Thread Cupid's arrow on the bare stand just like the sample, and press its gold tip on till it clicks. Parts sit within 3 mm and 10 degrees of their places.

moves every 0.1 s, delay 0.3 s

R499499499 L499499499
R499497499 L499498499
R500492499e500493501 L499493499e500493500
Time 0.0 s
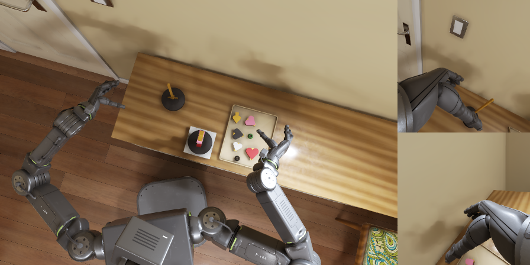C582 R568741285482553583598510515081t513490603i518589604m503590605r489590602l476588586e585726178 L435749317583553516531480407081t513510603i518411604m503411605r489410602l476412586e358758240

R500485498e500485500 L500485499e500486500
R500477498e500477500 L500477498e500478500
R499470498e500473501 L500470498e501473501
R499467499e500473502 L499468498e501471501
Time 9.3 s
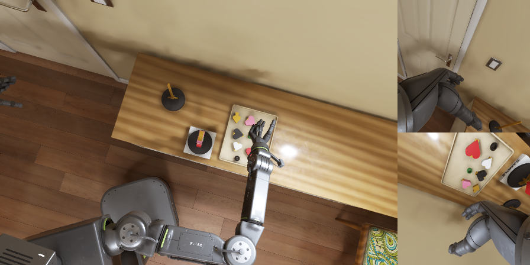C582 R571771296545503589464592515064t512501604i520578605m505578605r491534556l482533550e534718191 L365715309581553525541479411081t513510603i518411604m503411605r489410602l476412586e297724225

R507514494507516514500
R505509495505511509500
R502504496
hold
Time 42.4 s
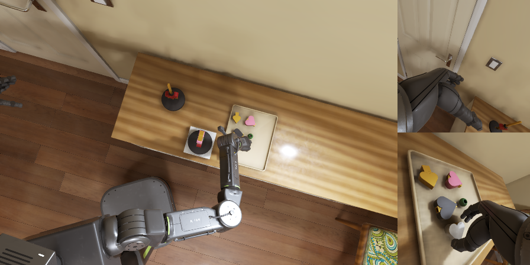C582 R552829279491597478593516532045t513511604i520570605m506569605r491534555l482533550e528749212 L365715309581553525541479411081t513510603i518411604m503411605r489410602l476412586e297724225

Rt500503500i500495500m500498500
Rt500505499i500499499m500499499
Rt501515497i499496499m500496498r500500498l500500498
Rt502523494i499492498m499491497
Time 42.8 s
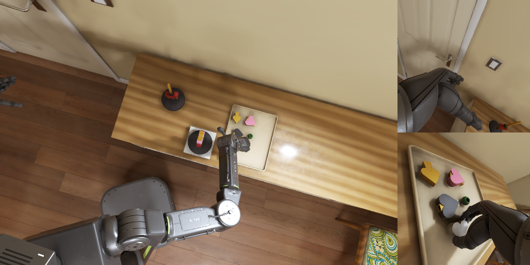C582 R552831278491597478594516532033t513515605i520561606m506561606r492534556l482533550e527751212 L365715309581553525541479411081t513510603i518411604m503411605r489410602l476412586e297724225

Rt502522494i499490498m499490497r500500497l501500498
Rt502522494i499488497m500488496l501500498
Rr500500498
R500494499502499500500m500489497r500500498l500500498
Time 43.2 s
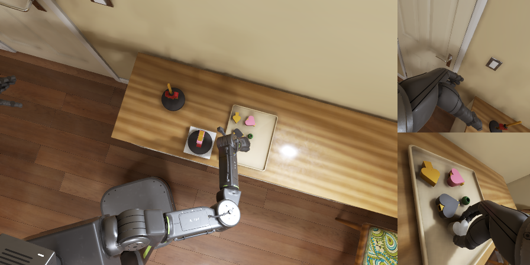C582 R552831278491597478593516532031t513518604i520562605m505562605r492534554l482533549e527751212 L365715309581553525541479411081t513510603i518411604m503411605r489410602l476412586e297724225

R500486499504499501500r500500498l500500498
R499474502508498503500
R499463507512496504500i498489498r500500498l500501498e508483481
R498455515515495505500
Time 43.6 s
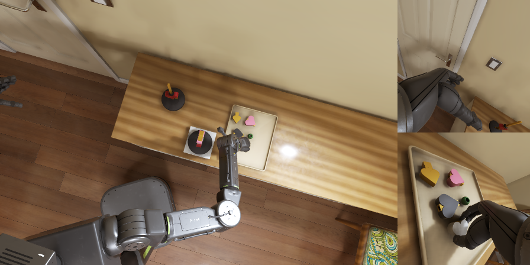C582 R552831278491597479593515532031t513518604i520561605m505561605r492534551l482533546e527750212 L365715309581553525541479411081t513510603i518411604m503411605r489410602l476412586e297724225

R498449525518495505500
R496446532519495505500r500501498l500501499
R494445537520496505500
R491445537519496504500e501497500
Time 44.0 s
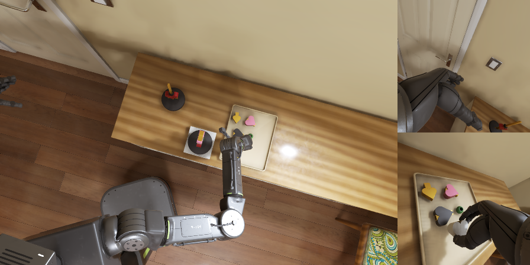C582 R552820281487599490591515538031t513518604i520561605m505561605r492534549l482534544e529745205 L365714309581553525541479411081t513510603i518411604m503411605r489410602l476412586e297724225

R488444537519496504500e501498502
R485444534519496503500e501499503
R481443531520497502500r500501499l500500499e499503502
R477443527521497501500e498504500
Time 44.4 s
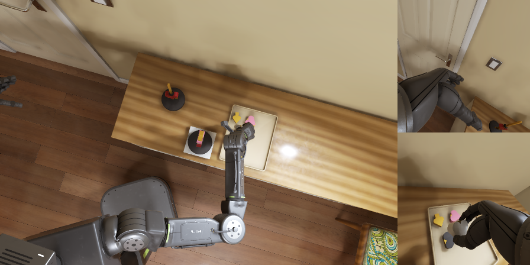C582 R549800296481597514588511546031t513518604i520561605m505561605r492535548l482535543e530744203 L365715309581553525541479411081t513510603i518411604m503411605r489410602l476412586e297724225

R473443524521497500500
R469444519521497499500
R465445515521498498500
R460447511522498497500e494512499
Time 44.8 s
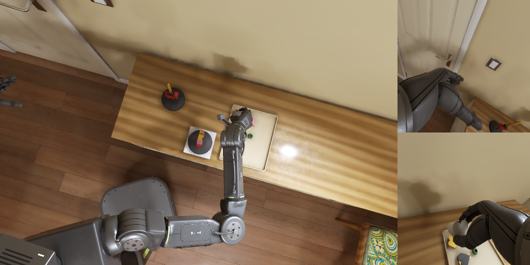C582 R543780307477591536586501551031t513518604i520561605m505561605r492535547l481535543e530744203 L365715309581553525541479411081t513510603i518411604m503411605r489410602l476412586e297724225

R454450508522499496500e494513500
R448456505522499495500
R443462504522500494500
R439471504522501493500
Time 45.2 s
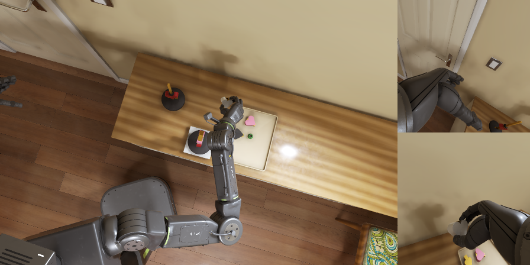C582 R530761314479580556584486552031t513518604i520561605m505561605r492536547l481535542e528748203 L365715309581553525541479411081t513510603i518411604m503411605r489410602l476412586e297724225

R435480507522502493500e487522521
R434491510521503492500
R435502515521504492500
R439513520520505492500e460543535
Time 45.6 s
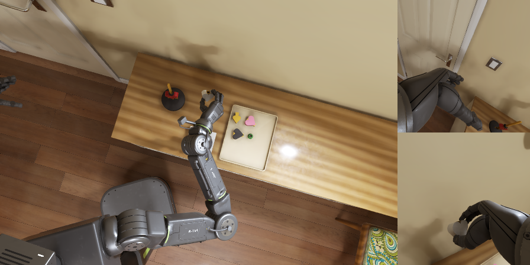C582 R511749316485564575583467545031t513518604i520561605m505561605r492536547l481535542e525754205 L365715309581553525541479411081t513510603i518411604m503411605r489410602l476412586e297724225

R443522525519505493500e444552532
R450529527517506493500
R459533525515506493500
R471533519513505493500
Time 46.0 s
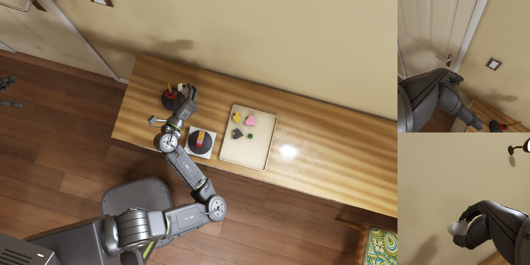C582 R490749322495545589581450530031t513518604i520561605m505561605r492536547l481535542e516765216 L365715309581553525541479411081t513510603i518411604m503411605r489410602l476412586e297724225

R483530511511504494500
R492522505508503496500
R497512501
R499505499502501499500
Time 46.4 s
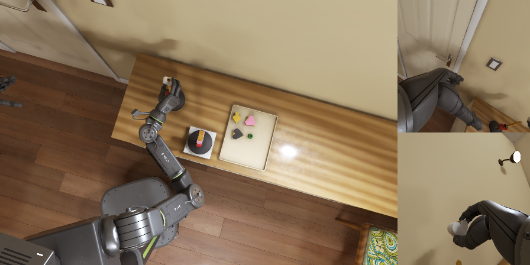C582 R478759330504530595579441515031t513518604i520561605m505561605r492536547l481535542e497779223 L365715309581553525541479411081t513510603i518411604m503411605r489410602l476412586e297724225

R500501499
hold
hold
hold
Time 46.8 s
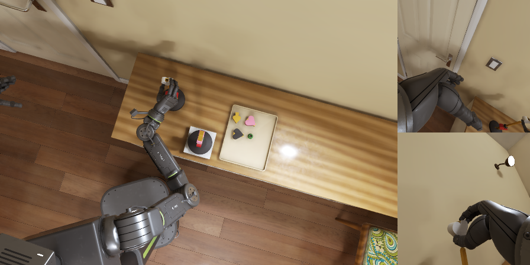C582 R476764332508523597577437509031t513518604i520561605m505561605r492536547l481535542e492782223 L365715309581553525541480411081t513510603i518411604m503411605r489410602l476412586e297724225

hold
R501499498
hold
hold
R501499499
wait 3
R499502498502500500500
R499504498504500500500
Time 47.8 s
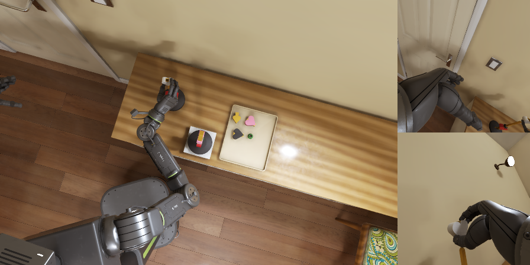C582 R476764332508523597577437509031t513518604i520561605m505561605r492536547l481535542e492782223 L365715309581553525541479411081t513510603i518411604m503411605r489410602l476412586e297724225

R499506498
R500508498
R500512498e500500500
R500516498e499500500
R500524499e497501499
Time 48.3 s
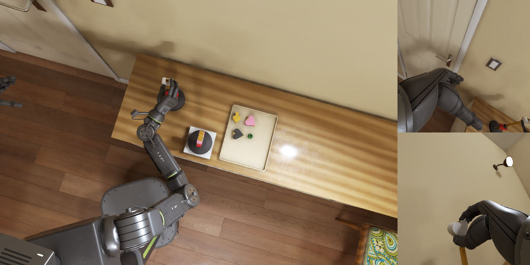C582 R476765332508520598577437507031t513518604i520561605m505561605r492536547l481535542e492782223 L365715309581553525541479411081t513510603i518411604m503411605r489410602l476412586e297724225

R500533499e494503499
R500543499e492504499
R500550499e490505501
R500550499e489504503
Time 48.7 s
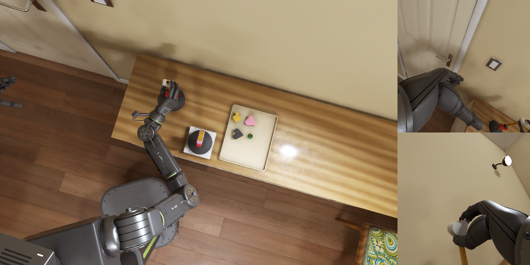C582 R476771332508520598577437506031t513518604i520561605m505561605r492536547l481535542e492782222 L365715309581553525541479411081t513510603i518411604m503411605r489410602l476412586e297724225

R500544498e489504504
R500534498e490503505
R500524499t501517496i499491498m500492497e493502505
R500514499t500506499i499497499m500497499
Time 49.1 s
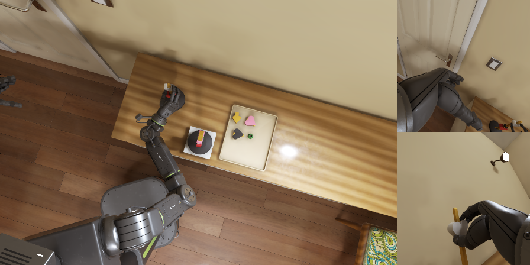C582 R476787332508519598577437506031t513518604i520561605m505561605r492536547l481535542e489784222 L365715309581553525541479411081t513510603i518411604m503411605r489410602l476412586e297724225

R500507499t500499500i500501500m500501500
Rt500499500i500501500m500501500
Rt500499500i500502500m500502500
Rt500498500i500502500m500502500
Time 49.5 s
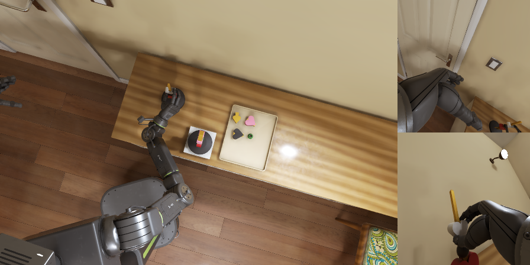C582 R476797332508519598577437506032t513517604i520562605m505561605r492536547l481535542e486784223 L365715309581553525541479411081t513510603i518411604m503411605r489410602l476412586e297724225

Rt500494500i500505500m500505500r500500501l500500501
Rt500493500i500507500m500507500r500498503l501498502
Ri500505500m500505500r500499505l500499503
Rr500499503l501498504
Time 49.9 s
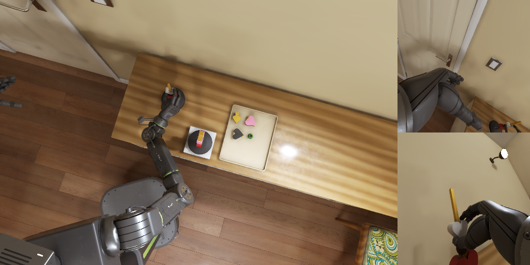C582 R476798332508520598577437506036t513515604i520564605m505564605r492536547l481535542e486785223 L365715309581553525541479411081t513510603i518411604m503411605r489410602l476412586e297724225

R500499495r500500502l500499505
R499498486498500500500r500501503
R498497473496500499500r500500503
R497496461493500497500
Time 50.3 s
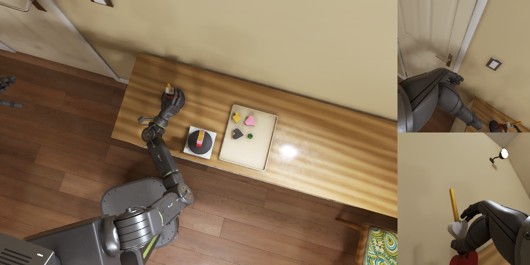C582 R476798332508520598577437506049t512509604i520570605m505570605r492534551l482533546e486785223 L365715309581553525541479411081t513510603i518411604m503411605r489410602l476412586e297724225

R497498450490500496500r500500502e512499455
R497500442487500495500l501500501e508498444
R498504436485500495500r500500501
R500509433483501494500
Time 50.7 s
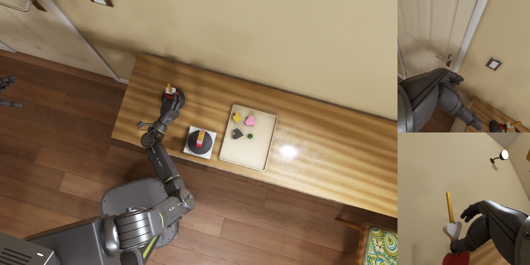C582 R475797324508524597577436509049t513508604i520570605m505570605r492534554l482532549e489785216 L365715309581553525541479411081t513510603i518411604m503411605r489410602l476412586e297724225

R503514433482503494500t500506500i500495500m500495500e504486442
R507520435481505494500e494486442
R511523437482508495500i500495500m500495500e489486445
R518525439485511497500t500505500l500501499e480486446
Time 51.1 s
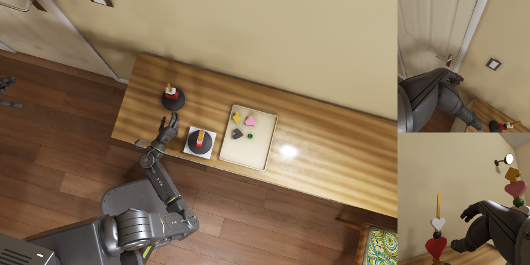C582 R475799303510540591573434521049t513508604i520570605m505570605r492534555l482532550e493782196 L365715309581553525541479411081t513510603i518411604m503411605r489410602l476412586e297724225

R525525442489514501500t500501500l500501500e479486452
R535523446493517504500
R544518453498518508500
R554513461502518511500
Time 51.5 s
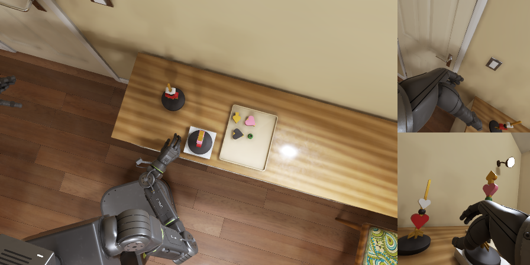C582 R479807281520558579571436529037t513515604i520565605m505564605r492534555l482533550e491777177 L365715309581553525541479411081t513510603i518411604m503411605r489410602l476412586e297724225

R562508471506515513500
R568504481507511514500
R571501491507505515500
R572500500505500515500e528478497
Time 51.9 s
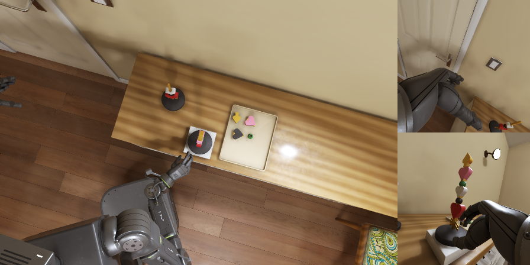C582 R493814264530563571580443518037t513515604i520564605m505564605r492534555l482533550e487771164 L365715309581553525541479411081t513510603i518411604m503411605r489410602l476412586e297724225

R573500507503496514500e520484499
R572501512501493513500e514492503
R571502517500490511500e513499510
R570504521499487510500e518503520
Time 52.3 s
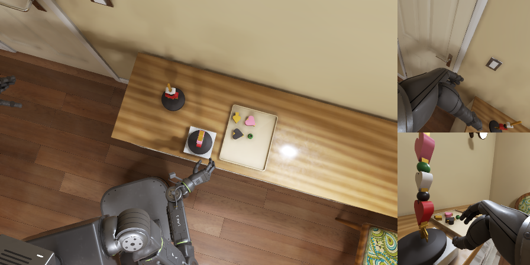C582 R516815260524563574590457507037t513515604i520564605m505564605r492534555l482533550e496764161 L365715309581553525541479411081t513510603i518411604m503411605r489410602l476412586e297724225

R569506524498485510500e524505530
R567509527497484509500e530504540
R562510528497485508500
R554511528498487506500
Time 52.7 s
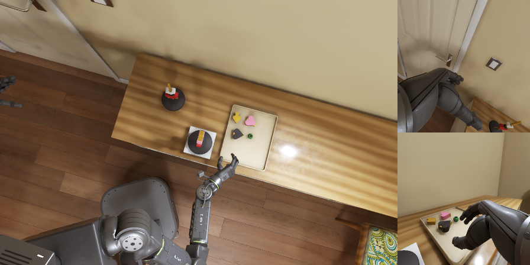C582 R540817266507566575594470518037t513515604i520564605m505564605r492534555l482533550e501762164 L365715309581553525541479411081t513510603i518411604m503411605r489410602l476412586e297724225

R543511526498490505500
R530510522
R518508516
hold
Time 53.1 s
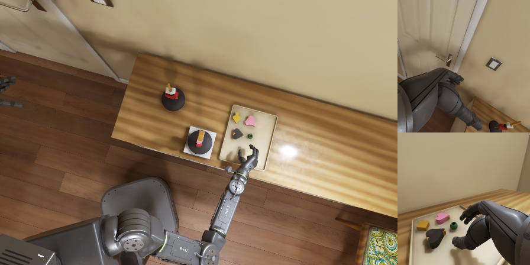C582 R561821275486568572591480536037t513515604i520564605m505564605r492534555l482533550e511763178 L365715309581553525541479411081t513510603i518411604m503411605r489410602l476412586e297724225

R503501503
hold
hold
hold
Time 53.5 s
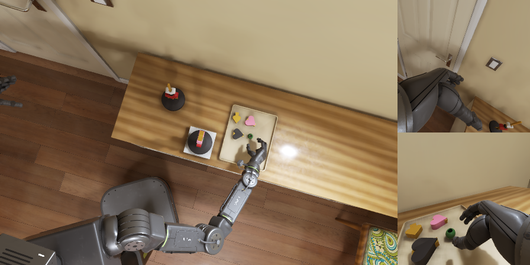C582 R569825281481568571590483541037t513515604i520564605m505564605r492534555l482533550e514765190 L365715309581553525541479411081t513510603i518411604m503411605r489410602l476412586e297724225

hold
hold
R499499499
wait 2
R497505505
R495510510
R494514515500499500500
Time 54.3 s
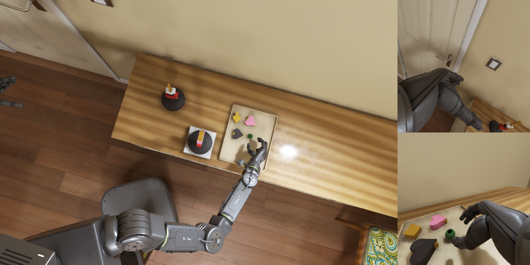C582 R569825282481568570590483541037t513515604i520564605m505564605r492534555l482533550e514765191 L365715309581553525541479411081t513510603i518411604m503411605r489410602l476412586e297724225

R495515516t500502500i500497500m500497500
R495513515t500503500i500498500m500498500
R496510512t501508499i499496499m500496499r500500498l500500498
R497506507t500504500i500495500m500496500r499500500l500499500
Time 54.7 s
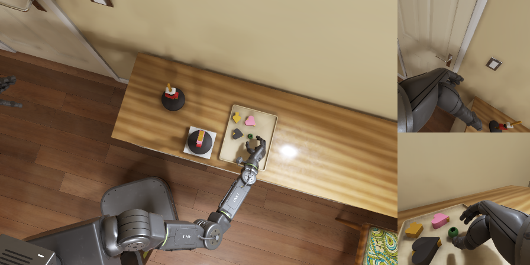C582 R568828285481568570590483541037t513515604i520564605m505564605r492534555l482533550e513768195 L365715309581553525541479411081t513510603i518411604m503411605r489410602l476412586e297724225

R499503503t500507500i500491500m500491500r500500501
Rt499507500i500492500m500492500r500500501l500500501
Rt500506499i500498499m500497499l500500499
Rt500511497i499498499m500497498r500500497l501500498
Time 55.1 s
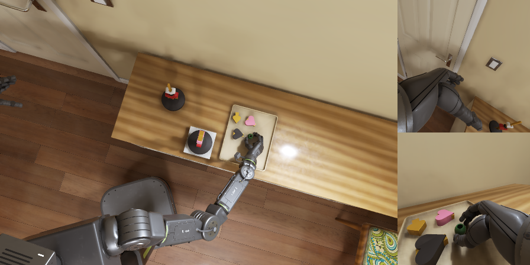C582 R567832289480568570589483542028t513520604i520561605m505561605r492534554l482533549e511771201 L365715309581553525541479411081t513510603i518411604m503411605r489410602l476412586e297724225

Rt500512497m500496498l501500498
Rt500511497i499495499m500493498l501500498
Ri500494498r500500498l500500498
Rr500500498l500500498
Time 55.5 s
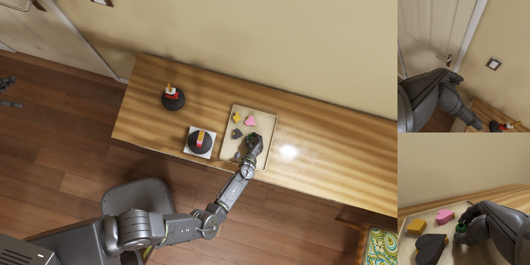C582 R566832290480568570589483542019t514524604i520555605m505556605r492534555l482533549e510771202 L365715309581553525541479411081t513510603i518411604m503411605r489410602l476412586e297724225

Ri499495499r500500498l500500498
R497495497500501499500
R493488495499502497500t500511497r500500498l500501498
R483481489498503493500
